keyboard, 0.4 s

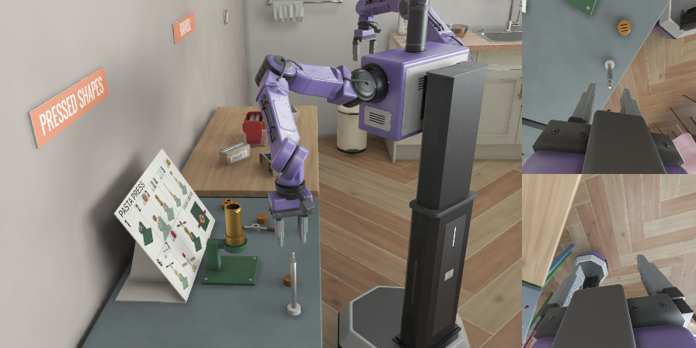R 449 495 2321, 0 100 0, 81 0 59, 94. L 46 653 1048, 0 100 1, 98 0 19, 45. Base. Camera 873, -2 42 91, 100 4 0

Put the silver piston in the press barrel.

L> d1 f3 s2 q1
